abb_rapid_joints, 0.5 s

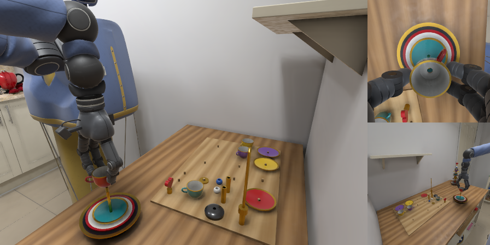R joints 125 62 -125 136 -77 9 -13, 528 -353 170, 0 0 -100, -99 11 0, 47, tips 0 -35 176, 15 35 178, -15 35 177. Torso joints 664. Base. Camera 955 -622 475, -50 79 -35, 85 53 -1
MoveAbsJ [125.2,61.6,-124.6,135.7,-76.8,9.2,-13.4], vmax, fine, tool0;
g_MoveTo 47.4;
Set_thumb [0.0,-35.2,175.9];
Set_index [15.2,34.8,177.7];
Set_middle [-15.2,34.6,177.4];
Set_torso [663.6];
Set_base [0.0,0.0,0.0];

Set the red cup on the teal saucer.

MoveAbsJ [122.9,61.1,-125.0,135.5,-75.9,6.5,-13.2], vmax, fine, tool0;
g_MoveTo 32.9;
Set_thumb [0.0,-27.6,174.1];
Set_index [15.2,28.1,176.6];
Set_middle [-15.2,29.0,176.4];
